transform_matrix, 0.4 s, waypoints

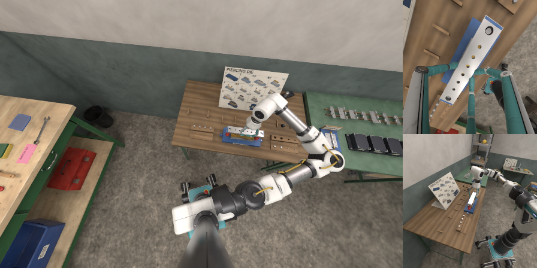R 384 -388 122, 1 -2 -100, -91 40 -2, 34, tips 0 -38 199, 8 12 197, -11 12 196. Base. Camera 135 -27 939, 36 -9 -93, -26 -97 -1
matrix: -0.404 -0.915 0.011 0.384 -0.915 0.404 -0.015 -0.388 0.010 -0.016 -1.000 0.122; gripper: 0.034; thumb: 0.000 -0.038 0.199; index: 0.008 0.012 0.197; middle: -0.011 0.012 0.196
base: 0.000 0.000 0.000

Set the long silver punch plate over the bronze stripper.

matrix: -0.404 -0.914 0.015 0.383 -0.915 0.404 -0.017 -0.388 0.009 -0.021 -1.000 0.097; gripper: 0.019; thumb: 0.000 -0.007 0.191; index: 0.006 -0.011 0.191; middle: -0.010 -0.007 0.192
